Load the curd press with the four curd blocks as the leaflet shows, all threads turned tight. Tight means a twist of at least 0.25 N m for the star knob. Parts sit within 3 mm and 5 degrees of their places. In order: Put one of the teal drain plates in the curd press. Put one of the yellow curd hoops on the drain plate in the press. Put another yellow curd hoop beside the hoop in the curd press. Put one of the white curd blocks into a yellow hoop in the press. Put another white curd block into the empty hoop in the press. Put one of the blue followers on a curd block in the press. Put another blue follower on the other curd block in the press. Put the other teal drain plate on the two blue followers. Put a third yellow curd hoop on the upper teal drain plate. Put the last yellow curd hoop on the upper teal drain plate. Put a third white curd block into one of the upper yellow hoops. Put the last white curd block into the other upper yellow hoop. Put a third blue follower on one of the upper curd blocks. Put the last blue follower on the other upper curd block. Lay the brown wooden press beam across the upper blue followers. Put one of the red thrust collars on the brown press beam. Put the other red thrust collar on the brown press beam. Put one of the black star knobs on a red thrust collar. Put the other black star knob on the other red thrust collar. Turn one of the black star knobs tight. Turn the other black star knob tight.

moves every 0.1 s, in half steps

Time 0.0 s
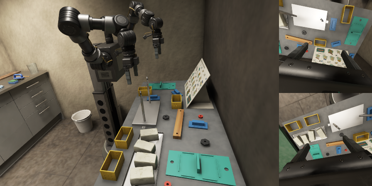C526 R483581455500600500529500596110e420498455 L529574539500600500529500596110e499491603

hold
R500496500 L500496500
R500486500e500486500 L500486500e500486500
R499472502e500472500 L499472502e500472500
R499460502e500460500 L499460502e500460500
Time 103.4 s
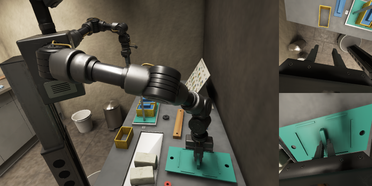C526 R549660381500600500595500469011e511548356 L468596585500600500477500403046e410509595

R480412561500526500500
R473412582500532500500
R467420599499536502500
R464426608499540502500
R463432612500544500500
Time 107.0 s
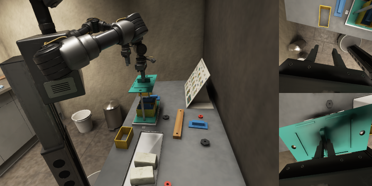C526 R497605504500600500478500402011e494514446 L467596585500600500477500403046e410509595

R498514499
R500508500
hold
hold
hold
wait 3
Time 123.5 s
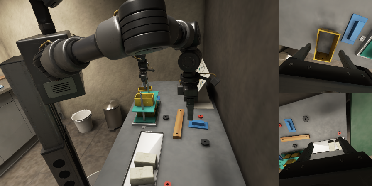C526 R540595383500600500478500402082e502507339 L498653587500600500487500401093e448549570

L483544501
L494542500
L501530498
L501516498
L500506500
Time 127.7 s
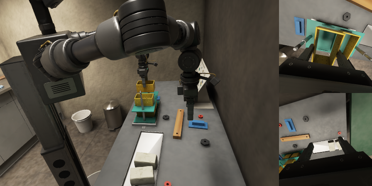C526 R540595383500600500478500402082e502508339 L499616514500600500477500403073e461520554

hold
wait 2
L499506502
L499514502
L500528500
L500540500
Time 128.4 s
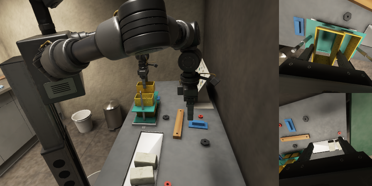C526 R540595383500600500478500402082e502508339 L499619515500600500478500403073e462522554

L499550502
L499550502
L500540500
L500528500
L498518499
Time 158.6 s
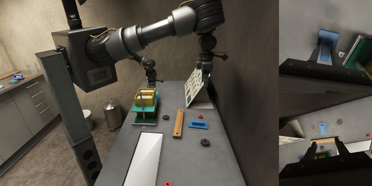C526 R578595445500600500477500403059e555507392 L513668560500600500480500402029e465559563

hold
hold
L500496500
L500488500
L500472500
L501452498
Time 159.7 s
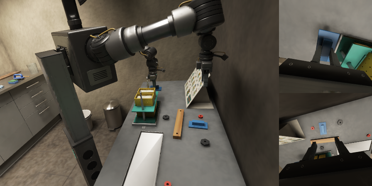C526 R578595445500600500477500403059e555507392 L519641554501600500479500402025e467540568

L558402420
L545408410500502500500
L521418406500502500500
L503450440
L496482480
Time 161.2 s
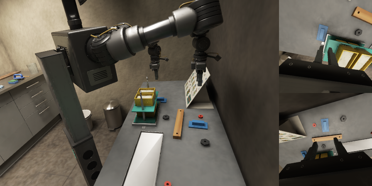C526 R572599455500600500477500403053e557509401 L521617541500600500478500402016e470524565

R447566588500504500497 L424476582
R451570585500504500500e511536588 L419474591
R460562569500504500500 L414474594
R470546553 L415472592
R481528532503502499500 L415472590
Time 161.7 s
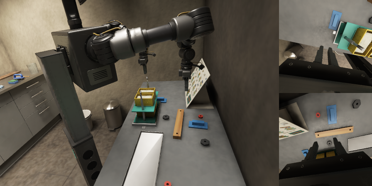C526 R561615475499600499474499404050e559518421 L500610564500600500478500402016e449518589

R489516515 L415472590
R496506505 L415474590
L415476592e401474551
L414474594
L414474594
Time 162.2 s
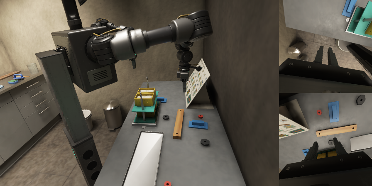C526 R559617477500600500473500404050e559519423 L477604588500600500478500402016e423512604

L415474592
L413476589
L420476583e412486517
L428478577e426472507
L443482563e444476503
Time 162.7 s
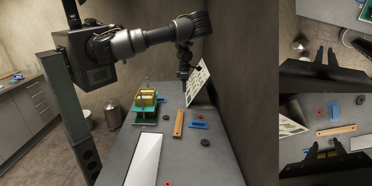C526 R559617477500600500473500404050e559519423 L456597610500600500478500402016e399508610

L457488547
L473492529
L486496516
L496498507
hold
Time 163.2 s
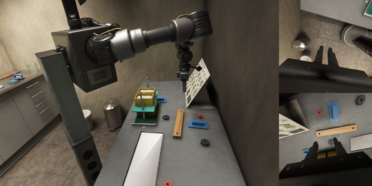C526 R559617477500600500473500404050e559519423 L449596617500600500478500402016e392507611

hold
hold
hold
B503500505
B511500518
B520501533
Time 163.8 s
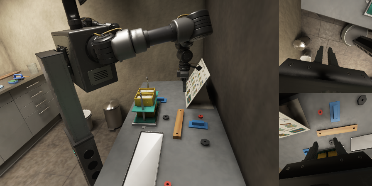C526 R560616480500600501475501403050e561519426 L448595618500600500480500402016e391507611

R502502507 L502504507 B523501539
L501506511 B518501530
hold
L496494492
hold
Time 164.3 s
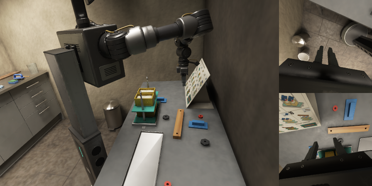C526 R564617499500600499483499401050e568519444 L440597628500600499488499401016e383507613

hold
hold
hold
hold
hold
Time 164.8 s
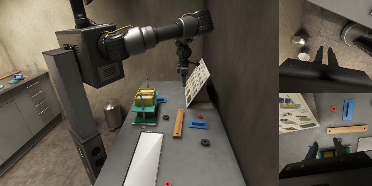C526 R564617498500600500483500401050e568519443 L441596627500600500488500401016e384507613

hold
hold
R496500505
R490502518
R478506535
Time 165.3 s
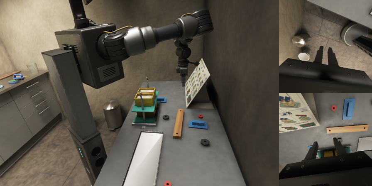C526 R562617498500600500483500401050e568519444 L440595626500600500488500401016e384507613

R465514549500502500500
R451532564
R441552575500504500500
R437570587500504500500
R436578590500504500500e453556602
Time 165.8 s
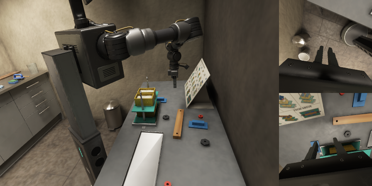C526 R550627515500600500480500402050e562528463 L440595626500600500488500401016e384507613

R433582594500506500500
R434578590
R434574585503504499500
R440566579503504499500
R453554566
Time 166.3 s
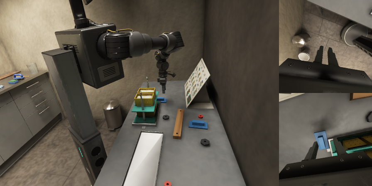C526 R533647538500600500476500403050e545545488 L440595626500600500488500401016e384507613

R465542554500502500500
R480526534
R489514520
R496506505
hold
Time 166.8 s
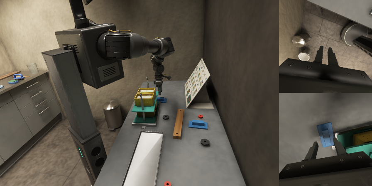C526 R527654546499600500475500403050e535551495 L440595626500600500488500401016e384507613

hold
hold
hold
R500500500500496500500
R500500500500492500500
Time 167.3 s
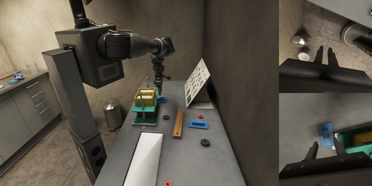C526 R527654546500600500476500403050e535551495 L440595626500600500488500401016e384507613

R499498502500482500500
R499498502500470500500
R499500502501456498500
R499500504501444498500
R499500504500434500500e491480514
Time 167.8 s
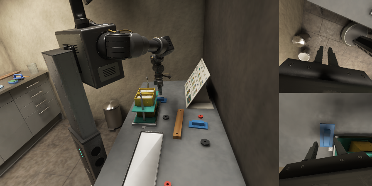C526 R527654547500600500508500400050e534549497 L440595626500600500488500401016e384507613

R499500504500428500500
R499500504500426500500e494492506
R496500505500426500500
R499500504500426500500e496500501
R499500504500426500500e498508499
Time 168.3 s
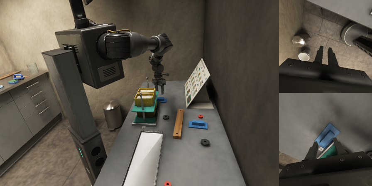C526 R527654548500600500567500426050e532546499 L440595626500600500488500401016e384507613

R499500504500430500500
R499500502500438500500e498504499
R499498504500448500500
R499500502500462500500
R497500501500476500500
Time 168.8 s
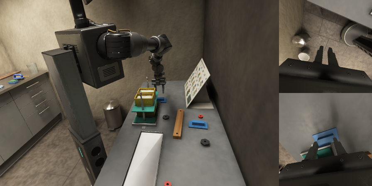C526 R526654549500600500595500468050e531547500 L440595626500600500488500401016e384507613

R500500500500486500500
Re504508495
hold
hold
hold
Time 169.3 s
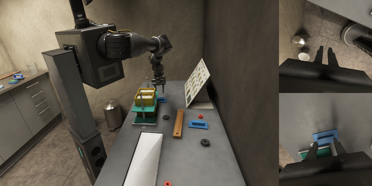C526 R526654549500600500597500474050e531548499 L440595626500600500488500401016e384507613

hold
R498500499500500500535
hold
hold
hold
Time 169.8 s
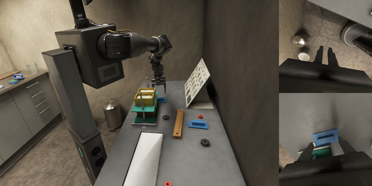C526 R526654549500600500597500474085e531548499 L440595626500600500488500401016e384507613

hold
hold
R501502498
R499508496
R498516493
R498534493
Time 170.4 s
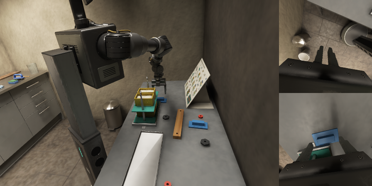C526 R526656548500600500597500474085e531549499 L440595626500600500488500401016e384507613

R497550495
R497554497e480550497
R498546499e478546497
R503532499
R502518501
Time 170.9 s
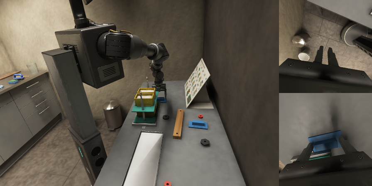C526 R526667548500600500597500474085e526559499 L440595626500600500488500401016e384507613

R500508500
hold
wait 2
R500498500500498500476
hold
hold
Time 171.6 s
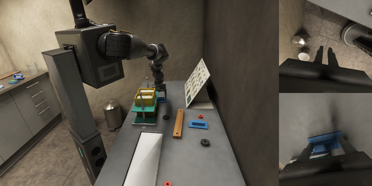C526 R526668548500600500597500475085e526560499 L440595626500600500488500401016e384507613

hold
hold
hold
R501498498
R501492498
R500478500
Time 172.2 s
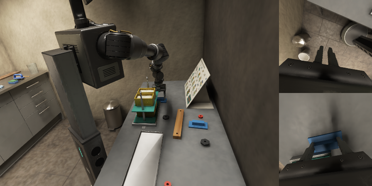C526 R526667548500600500597500475071e526560499 L440595626500600500488500401016e384507613

R500462500
R501444498
R501422498
R502402494
R504388489
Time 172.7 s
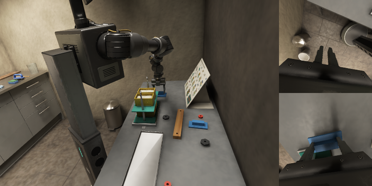C526 R526651547501600500597500475071e534547497 L440595626500600500488500401016e384507613

R506382475
R508380458499498502500
R504392438e558414446
R492408415e558424435
R471430404499498502500e546442439
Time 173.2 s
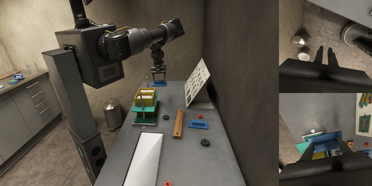C526 R527623535500600501597500476071e549525485 L440596626500600500488500401016e384507613

R444448401
R420468416498498499500
R406480446
R408488472
R420496488
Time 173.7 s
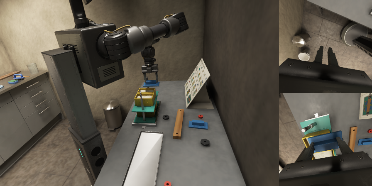C526 R508614517501600501597500477071e550519483 L440595626500600500488500401016e384506614

R445500494
R467500497
R486500497
hold
hold
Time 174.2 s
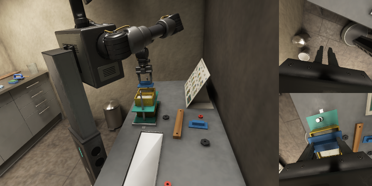C526 R500614516500600500597500477071e546520488 L440595626500600500488500401016e384506614

hold
hold
hold
hold
R500504500
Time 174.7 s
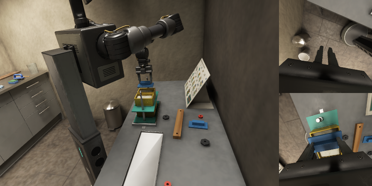C526 R500614517500600500597500477071e546520487 L440595626500600500488500401016e384506614

R498510499
R498522499
R498532499
R500538500
R501538498500498500500
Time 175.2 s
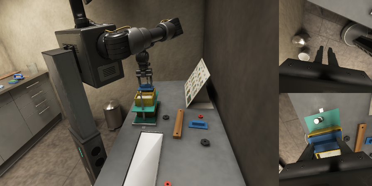C526 R499622517500600500597500477071e546526488 L440595626500600500488500401016e384506614

R501532498
R501522498
R500512500
R500506500
hold
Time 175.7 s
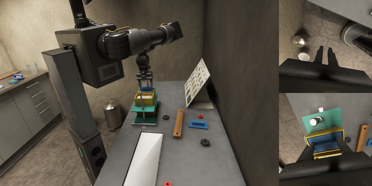C526 R499626516500600500598500478071e546530489 L440595626500600500488500401016e384506614

hold
R500500500
hold
hold
R500500500500500500511
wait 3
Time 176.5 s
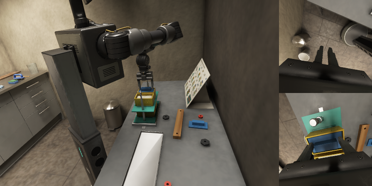C526 R499626517500600500598500478082e546530489 L440595626500600500488500401016e384506614

R498498499
R498492499
R500480500
R501468498
R515462486500506500500e515466482
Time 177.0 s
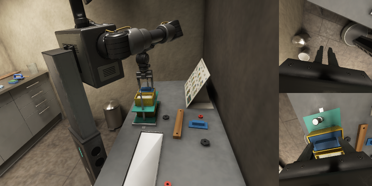C526 R499623517500600500598500478082e546527488 L440595626500600500488500401016e384506614

R541468465499518502500e537468453
R566476446500530500500e553472429
R585482429500540500500
R594494420500548500500
R597506417500556500500
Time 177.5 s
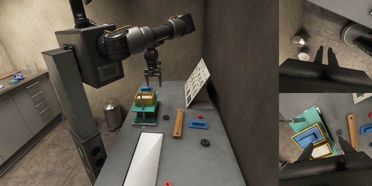C526 R516617503500600500588500452082e559522469 L440595626500600500488500401016e384507614

R598520415500562500500
R593538417500566500500
R590554420500568500500e530536384
R586564425498568499500e520536395
R588568426498568499500
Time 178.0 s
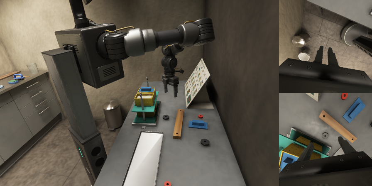C526 R541628482500600500545500411082e570529437 L440595626500600500488500401016e384507614

R590564427500568500500
R592556427500566500500
R592558425500564500500
R589558429501558498500e491524432
R583558435501550498500
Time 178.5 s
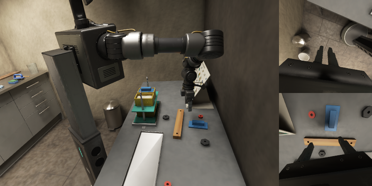C526 R564644463499600500489500401082e569538414 L440595626500600500488500401016e384507613

R569552445500538500500
R552544458500526500500
R535530472501518498500
R520518484501510498500
R511508491
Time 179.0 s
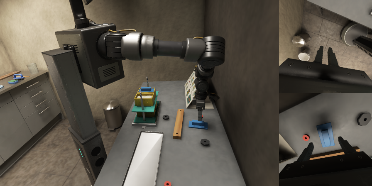C526 R577654453500600500466500406082e568543408 L440595626500600500488500401016e384507614

R503502497500502500500
hold
hold
hold
R495506503500498500468
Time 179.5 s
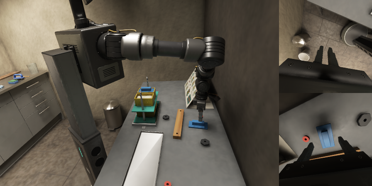C526 R577654453500600500465500406082e568543408 L440595626500600500488500401016e384507613

R491516503
R486532504
R484546503
R489552503
R496546499499500497500
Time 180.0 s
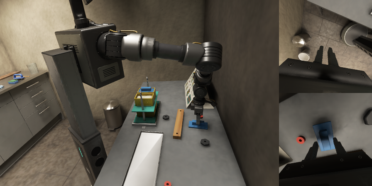C526 R574664454499600500466500406050e567549411 L440595626500600500488500401016e384507614

R500532500
R500518500500500500500
hold
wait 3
R500500500500500500466
hold
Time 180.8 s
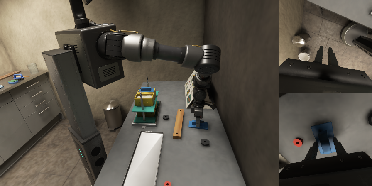C526 R574668453500600500466500406050e566552413 L440595626500600500488500401016e384507613

hold
hold
hold
hold
hold
R500494500
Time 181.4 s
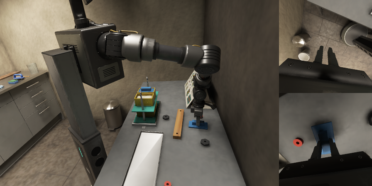C526 R574668454500600500466500406025e566552413 L440595626500600500488500401016e384507613

R498486499e504488501
R495470503e504476493
R485454506e504470487
R468434515e506460483
R448420523
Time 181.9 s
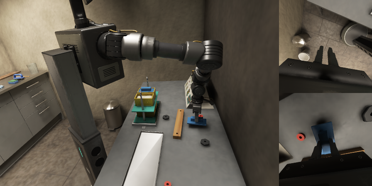C526 R571659455500600500466500406025e568546410 L440595626500600500488500401016e384507613

R428408533500498500500
R418402538500496500500
R412404542
R409408546499496502500e510456552
R401414549499494502500e510452577
